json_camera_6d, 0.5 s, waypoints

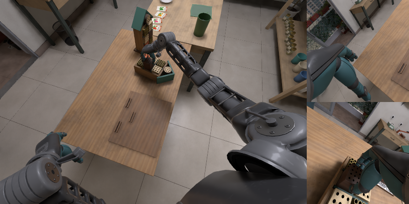R -35 -277 857, -2 41 91, -88 -44 18, 49, tips 15 10 124, 23 74 126, 6 74 126, -10 43 55. L -290 160 450, 0 42 91, 71 64 -29, 96, tips 15 12 123, 21 -106 124, 4 -106 125, -13 -107 122. Base. Camera 794, 0 -42 -91
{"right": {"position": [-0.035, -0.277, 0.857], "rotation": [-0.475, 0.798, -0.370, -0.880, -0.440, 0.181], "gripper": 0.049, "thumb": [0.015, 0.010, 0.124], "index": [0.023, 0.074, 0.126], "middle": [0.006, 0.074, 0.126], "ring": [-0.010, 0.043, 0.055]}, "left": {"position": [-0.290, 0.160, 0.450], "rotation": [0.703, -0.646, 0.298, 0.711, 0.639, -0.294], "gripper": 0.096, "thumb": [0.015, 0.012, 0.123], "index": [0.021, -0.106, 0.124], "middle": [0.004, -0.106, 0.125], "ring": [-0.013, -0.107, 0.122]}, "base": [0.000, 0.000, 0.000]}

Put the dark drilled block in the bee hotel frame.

{"right": {"position": [-0.035, -0.263, 0.889], "rotation": [-0.475, 0.799, -0.369, -0.880, -0.440, 0.180], "gripper": 0.034, "thumb": [0.015, 0.027, 0.122], "index": [0.023, 0.066, 0.124], "middle": [0.006, 0.066, 0.123], "ring": [-0.010, 0.042, 0.056]}, "left": {"position": [-0.290, 0.160, 0.450], "rotation": [0.703, -0.646, 0.298, 0.711, 0.639, -0.294], "gripper": 0.096, "thumb": [0.015, 0.012, 0.123], "index": [0.021, -0.106, 0.124], "middle": [0.004, -0.106, 0.125], "ring": [-0.013, -0.107, 0.122]}, "base": [0.000, 0.000, 0.000]}
